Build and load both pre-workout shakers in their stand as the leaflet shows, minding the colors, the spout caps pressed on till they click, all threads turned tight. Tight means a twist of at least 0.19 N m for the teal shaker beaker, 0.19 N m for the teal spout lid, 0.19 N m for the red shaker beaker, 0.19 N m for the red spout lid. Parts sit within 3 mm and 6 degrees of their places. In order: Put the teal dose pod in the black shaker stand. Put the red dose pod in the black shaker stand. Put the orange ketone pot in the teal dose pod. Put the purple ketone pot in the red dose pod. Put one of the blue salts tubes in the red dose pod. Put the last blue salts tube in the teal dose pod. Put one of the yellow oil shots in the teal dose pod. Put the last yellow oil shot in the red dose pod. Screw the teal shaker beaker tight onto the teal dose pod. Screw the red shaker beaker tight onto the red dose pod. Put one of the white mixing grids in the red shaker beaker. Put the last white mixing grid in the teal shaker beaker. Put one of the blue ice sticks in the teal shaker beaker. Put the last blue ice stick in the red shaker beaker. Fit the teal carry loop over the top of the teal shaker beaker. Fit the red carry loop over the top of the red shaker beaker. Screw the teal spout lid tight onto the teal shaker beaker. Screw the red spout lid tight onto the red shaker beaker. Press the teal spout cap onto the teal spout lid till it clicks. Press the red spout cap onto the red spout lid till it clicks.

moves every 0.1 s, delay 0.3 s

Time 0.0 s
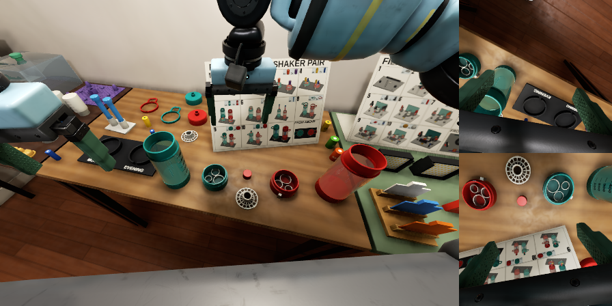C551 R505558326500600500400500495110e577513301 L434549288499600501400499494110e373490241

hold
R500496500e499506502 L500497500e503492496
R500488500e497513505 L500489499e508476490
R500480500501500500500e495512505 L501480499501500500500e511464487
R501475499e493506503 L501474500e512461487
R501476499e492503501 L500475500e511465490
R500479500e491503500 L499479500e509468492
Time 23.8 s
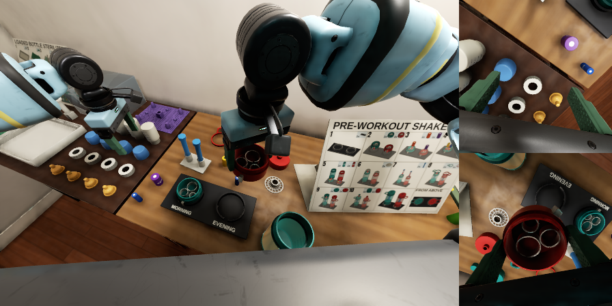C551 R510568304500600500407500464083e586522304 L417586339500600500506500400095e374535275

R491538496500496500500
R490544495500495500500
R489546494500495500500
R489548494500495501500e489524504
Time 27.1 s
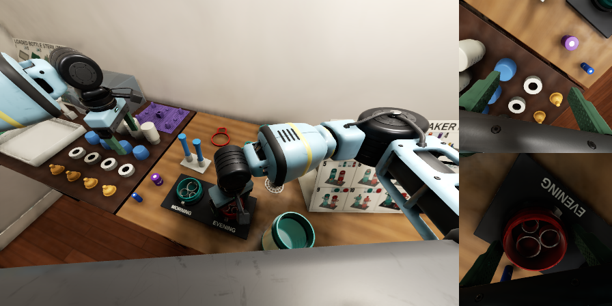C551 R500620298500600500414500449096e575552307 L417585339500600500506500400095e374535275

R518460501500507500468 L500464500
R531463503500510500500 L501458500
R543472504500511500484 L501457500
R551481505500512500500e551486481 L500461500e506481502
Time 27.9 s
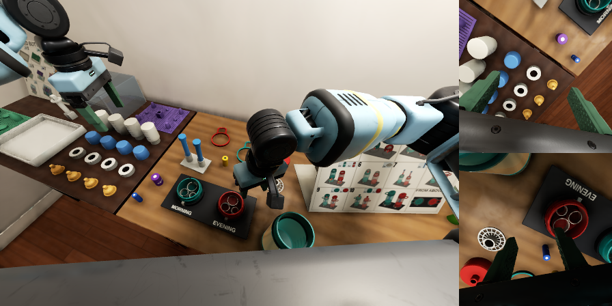C551 R516599299499600501407499464052e596539302 L417562339501600501506501400095e377525276

R555498504500515499500e545500459 L500497500
R555499504500516499500e541501456
R555499503500517500500e536502453
R556499501500518500500e533502450
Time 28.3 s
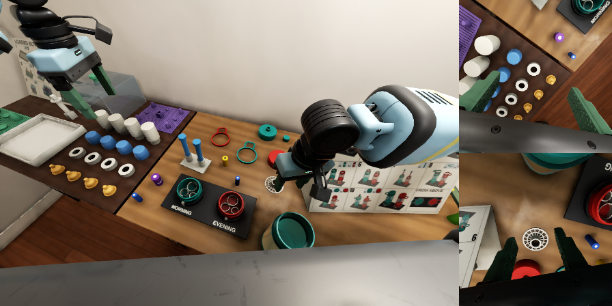C551 R542596302499600500401499487052e618537288 L417552338501600500505500400095e378521276

R555499499500518499500e527502451
R555499497499518499500
R554499496500517500500
R555500493500518500500
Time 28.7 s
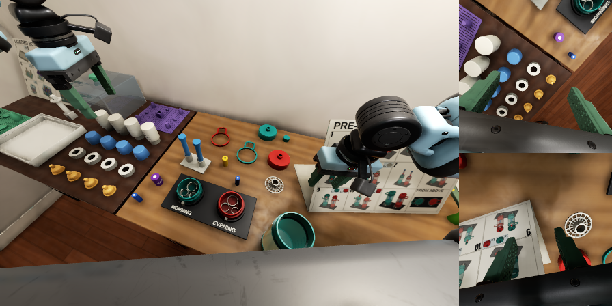C551 R566595303499600500401499513052e635538266 L417552338501600501506501400095e378521276

R555499491500518499500
R554499489500518499500
R553499488500518500500
R553499487500518500500e503504460
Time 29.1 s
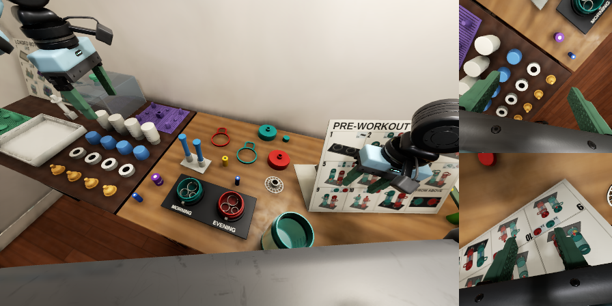C551 R590595301499600500408499539052e643539245 L417553339501600500506500400095e378521277

R553499485500517499500e500507462
R552499483500516499500
R552499481499516500500
R551499480499516500500
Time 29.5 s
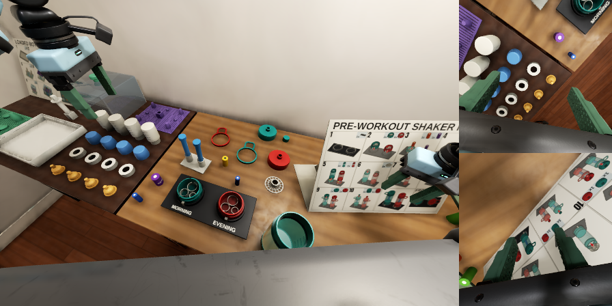C551 R614594296500600500422500563052e646540225 L417553339501600501506500400095e378521277

R551500480500516499500e496503477
R551503481500515499500
R551506481500513500500
R550512481500512500500
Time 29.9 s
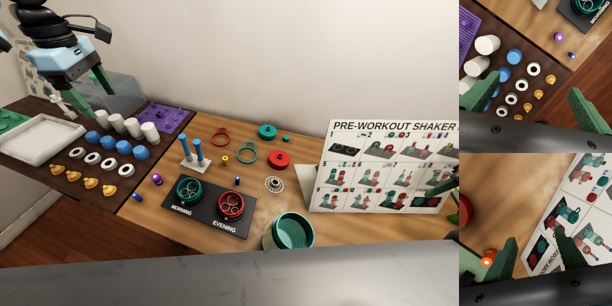C551 R634594288500600500437500578052e644541211 L417552338501600501506501400095e378521277

R548515482500512499500e497503491
R540523485500511499500
R530528489500509499500
R518526494500506499500
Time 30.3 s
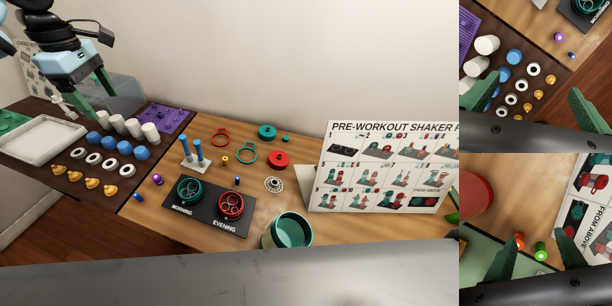C551 R659598279500600500458500591052e643543204 L417554339501600500506500400095e378522277

R507522498500504499500
R502512500
hold
hold
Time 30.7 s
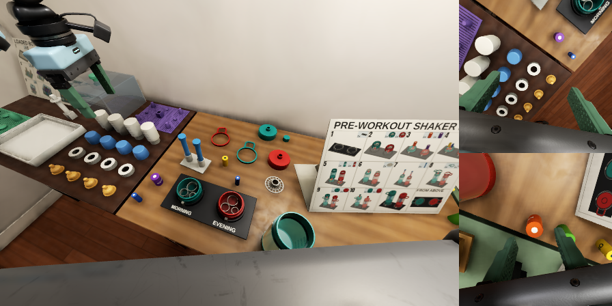C551 R673607273500600499471501596052e642542204 L417552338501600501506501400095e378521276

R500505500
R500510499
R500514500
R500514500500499500489
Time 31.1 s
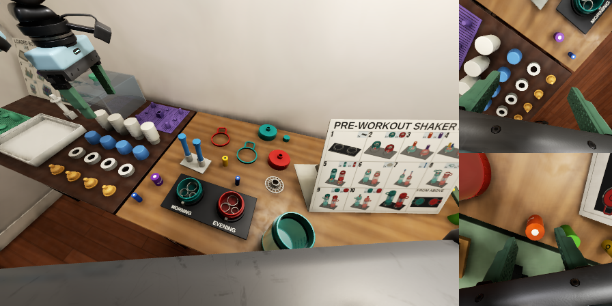C551 R674610273501600499472501596052e643542204 L417552338501600501506500400095e378521276

R500512500
R500508500e500504500
hold
R500501500
